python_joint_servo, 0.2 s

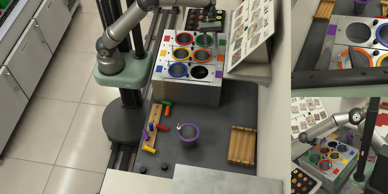R joints -96 38 27 86 -61 87 127, -35 563 279, 73 16 -67, 22 -98 1, 40. Torso joints 463. Base. Camera 1207 606 1501, -56 -21 -80, -21 97 -11
arm.servo_j([-1.674, 0.663, 0.479, 1.499, -1.073, 1.524, 2.224])
arm.gripper.move(0.040)
torso.move(0.463)
base.move(0.000, 0.000, 0.000)

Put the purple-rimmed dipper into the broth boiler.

arm.servo_j([-1.577, 0.598, 0.495, 1.578, -1.087, 1.473, 2.189])
